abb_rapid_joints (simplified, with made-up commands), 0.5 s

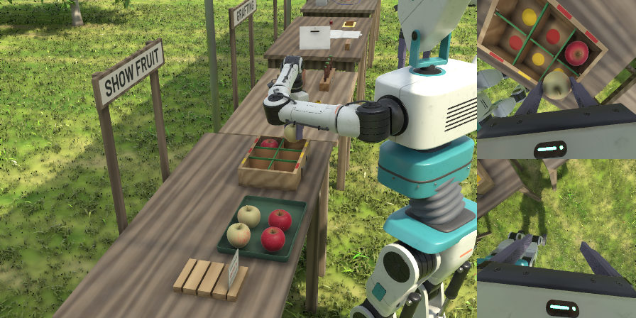R joints -10 132 27 103 -47 92 -152, 377 -341 326, 0 0 -100, 0 -100 0, 128. L joints 84 19 -75 73 81 -101 -44, 542 101 116, -1 0 -100, 99 -11 -1, 67. Torso joints 379. Base. Camera -846 1275 926, 74 -50 -45, -57 -82 -4
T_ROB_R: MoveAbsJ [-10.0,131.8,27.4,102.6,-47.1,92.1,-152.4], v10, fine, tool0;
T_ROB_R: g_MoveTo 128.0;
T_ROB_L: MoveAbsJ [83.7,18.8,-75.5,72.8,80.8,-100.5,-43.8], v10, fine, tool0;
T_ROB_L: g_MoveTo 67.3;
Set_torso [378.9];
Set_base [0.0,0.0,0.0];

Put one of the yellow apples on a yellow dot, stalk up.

T_ROB_R: MoveAbsJ [-10.0,131.7,27.4,102.6,-47.1,92.1,-152.4], v10, fine, tool0;
T_ROB_L: MoveAbsJ [83.8,18.0,-75.5,71.5,80.4,-100.0,-44.4], v20, fine, tool0;
T_ROB_L: g_MoveTo 61.5;
